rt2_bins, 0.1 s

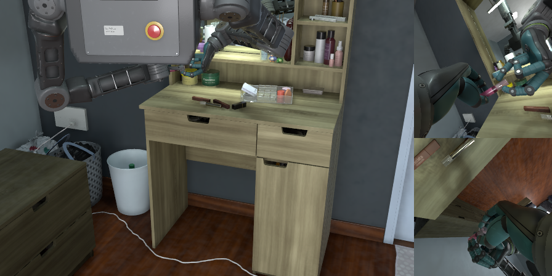R 516 -50 934, -13 97 -18, -63 -22 -75, 19, tips 15 31 123, 23 64 125, 6 67 125, -10 43 56. L 500 6 928, 71 -5 -70, -69 -21 -69, 10, tips 14 -34 124, 23 -59 125, 5 -59 125, -10 -43 56. Base. Camera -1292 -291 1417, 92 7 -40, 8 -100 0

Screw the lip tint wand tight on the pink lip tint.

0 129 124 129 131 100 133 178 128 128 128 128 128 128 128 128 128 128 128 129 128 128 128 128 128 128 255 128 128 128 128 128 128 128 128 128 128 128 128 128 128 128
